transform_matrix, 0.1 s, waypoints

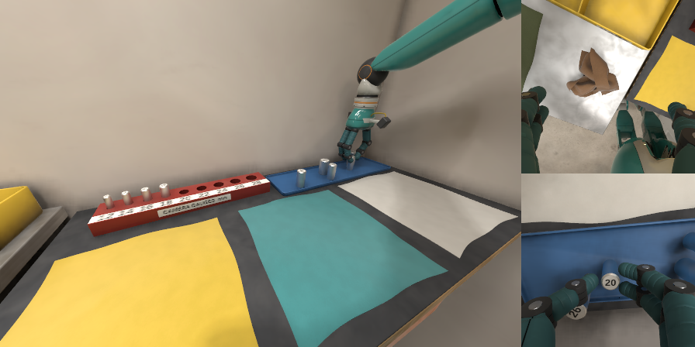R 330 -656 891, 0 0 -100, 41 91 0, 21, tips 0 -19 145, 12 19 146, -12 19 146. L 425 224 1142, 0 0 -100, 0 -100 0, 126, tips 0 75 145, 12 -74 147, -12 -74 147. Base. Head -46 25. Camera 172 -66 1077, 63 -65 -42, -72 -70 0
right matrix: -0.913 0.407 0.003 0.330 0.407 0.913 -0.004 -0.656 -0.004 -0.003 -1.000 0.891; gripper: 0.021; thumb: 0.000 -0.019 0.145; index: 0.012 0.019 0.146; middle: -0.012 0.019 0.146
left matrix: 1.000 0.000 -0.005 0.425 0.000 -1.000 -0.004 0.224 -0.005 0.004 -1.000 1.142; gripper: 0.126; thumb: 0.000 0.075 0.145; index: 0.012 -0.074 0.147; middle: -0.012 -0.074 0.147
base: 0.000 0.000 0.000
head: -0.801 0.435

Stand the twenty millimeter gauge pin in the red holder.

right matrix: -0.913 0.407 0.003 0.330 0.407 0.913 -0.005 -0.656 -0.004 -0.003 -1.000 0.888; gripper: 0.023; thumb: 0.000 -0.021 0.146; index: 0.012 0.020 0.147; middle: -0.012 0.020 0.147
left matrix: 1.000 0.000 -0.005 0.425 0.000 -1.000 -0.004 0.224 -0.005 0.004 -1.000 1.143
head: -0.792 0.435
